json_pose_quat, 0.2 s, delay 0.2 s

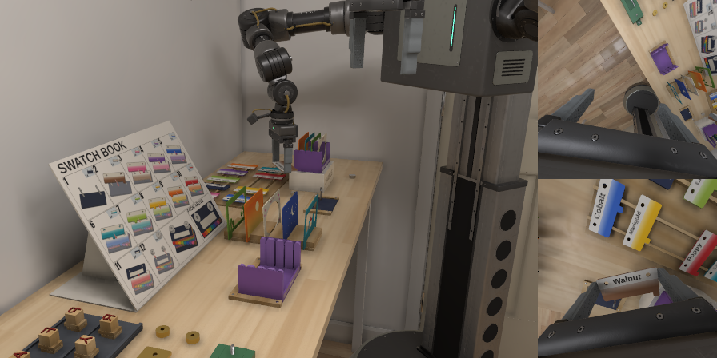R 389 -276 107, 0 0 -100, -16 -99 0, 100. L 551 350 440, 0 0 -100, 0 -100 0, 110. Base. Camera 1027 947 494, -42 -86 -30, -90 44 0
{"right": {"position": [0.389, -0.276, 0.107], "rotation": [0.001, -0.997, 0.082, -0.001], "gripper": 0.100}, "left": {"position": [0.551, 0.350, 0.440], "rotation": [0.000, 1.000, 0.000, -0.001], "gripper": 0.110}, "base": [0.000, 0.000, 0.000]}

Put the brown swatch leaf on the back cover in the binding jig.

{"right": {"position": [0.358, -0.229, 0.114], "rotation": [-0.001, -0.972, 0.234, 0.000], "gripper": 0.097}, "base": [0.000, 0.000, 0.001]}
